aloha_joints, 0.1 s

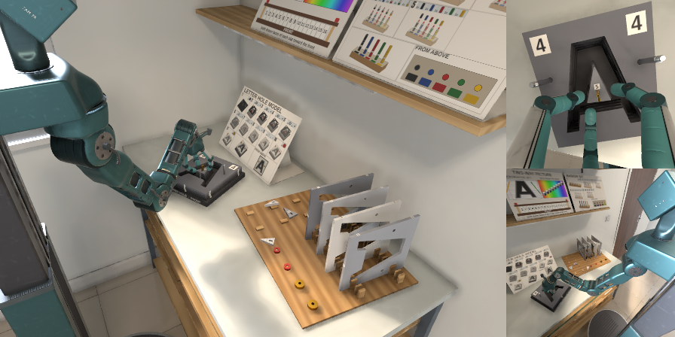R joints -41 28 94 18 -76 146, 470 368 922, 20 8 -98, -26 -96 -13, 40, tips 0 -20 152, 38 22 153, -19 11 153. Torso joints 684. Base. Camera 55 -792 1713, 42 72 -55, 87 -50 1
[-0.712, 0.480, 1.637, 0.321, -1.330, 2.547, 0.27, 0.000, -0.020, 0.152, 0.038, 0.022, 0.153, -0.019, 0.011, 0.153, 0.684, 0.000, 0.000, 0.000]

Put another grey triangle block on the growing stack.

[-0.712, 0.519, 1.686, 0.315, -1.413, 2.574, 0.27, 0.000, -0.019, 0.153, 0.038, 0.022, 0.153, -0.019, 0.011, 0.153, 0.684, 0.000, 0.000, 0.000]
